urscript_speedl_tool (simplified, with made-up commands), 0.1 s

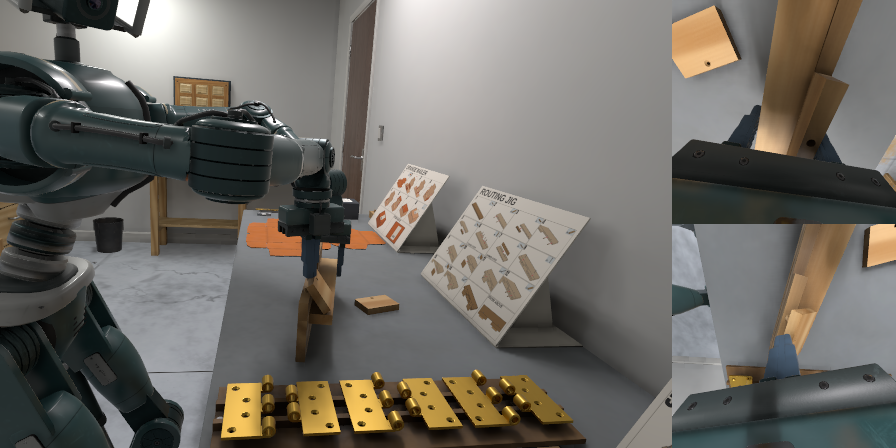R -29 264 778, 3 100 -1, 88 -2 47, 0. L -3 339 1012, 0 100 0, -100 0 3, 58. Base. Camera 401, 2 22 98, 100 -7 0

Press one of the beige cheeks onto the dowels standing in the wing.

right: speedl(in_tool([-0.008, 0.010, -0.108, -0.07, -0.02, 0.02]), a=5)
right: rq_move(232)
left: speedl(in_tool([0.000, -0.008, 0.004, -0.03, 0.01, 0.01]), a=5)
left: rq_move(213)
set_base([0.000, 0.000, 0.00])
